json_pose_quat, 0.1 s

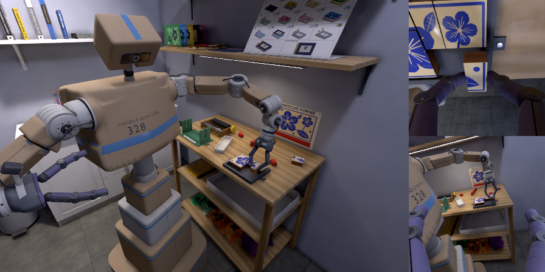R 263 -320 335, 20 98 -7, 95 -21 -24, 126, tips 0 -74 146, 0 74 147. L 471 298 65, -8 -30 -95, 96 -27 0, 20, tips 0 18 145, 0 -19 146. Base. Camera 718 -468 634, -52 72 -46, 81 58 -1
{"right": {"position": [0.263, -0.320, 0.335], "rotation": [0.493, -0.620, -0.387, -0.472], "gripper": 0.126, "thumb": [0.000, -0.074, 0.146], "index": [0.000, 0.074, 0.147]}, "left": {"position": [0.471, 0.298, 0.065], "rotation": [0.095, 0.787, 0.597, -0.123], "gripper": 0.020, "thumb": [0.000, 0.018, 0.145], "index": [0.000, -0.019, 0.146]}, "base": [0.000, 0.000, 0.000]}

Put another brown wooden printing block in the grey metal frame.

{"right": {"rotation": [0.492, -0.620, -0.388, -0.473]}, "left": {"position": [0.470, 0.299, 0.064], "gripper": 0.005, "thumb": [0.000, -0.012, 0.128], "index": [0.000, 0.026, 0.117]}}
